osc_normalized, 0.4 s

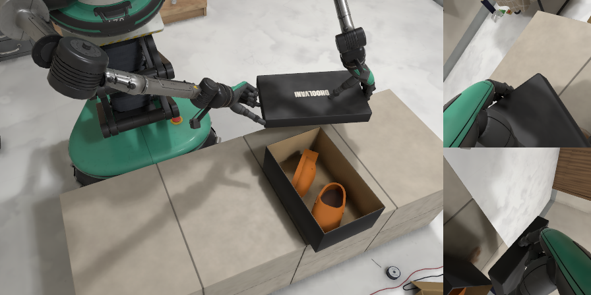R 375 326 178, 45 74 -49, -89 33 -31, 70, tips 15 -12 123, 16 102 125, 6 44 74, -10 40 66, -22 39 60. L 425 604 180, -14 -21 -97, -23 -94 24, 96, tips 15 12 123, 21 -107 123, 4 -108 125, -13 -108 121, -28 -104 102. Camera 1048 -70 985, -57 23 -78, 38 92 0

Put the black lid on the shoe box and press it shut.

[0.077, -0.064, -0.006, -0.002, 0.004, -0.169, -0.16, 0.000, 0.000, 0.000, -0.006, 0.001, -0.004, 0.000, 0.000, 0.000, 0.000, 0.000, 0.000, 0.000, 0.000, 0.000, 0.375, -0.180, 0.002, 0.002, -0.002, -0.317, -0.87, 0.000, 0.000, 0.000, 0.000, 0.000, 0.000, 0.000, 0.013, 0.004, 0.006, 0.011, 0.007, 0.000, 0.000, 0.000]
